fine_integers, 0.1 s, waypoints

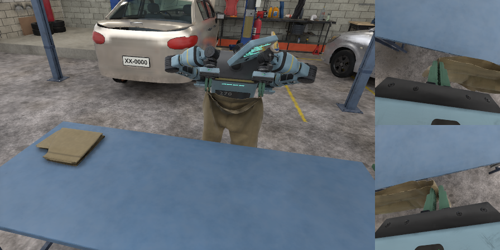R 547 -147 1098, 52 0 -85, 0 -100 0, 8. L 545 150 1098, 52 0 -85, 0 -100 0, 3. Base. Camera 1778 -17 1588, -84 -17 -51, -21 98 2
54739,-14725,109792,-30216,-43,-8521,801,54476,14961,109773,-30214,-21,-8557,306,0,0,0

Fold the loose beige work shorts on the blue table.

54986,-14743,109746,-30273,-43,-8407,640,54689,15006,109736,-30266,31,-8375,0,3359,50,14
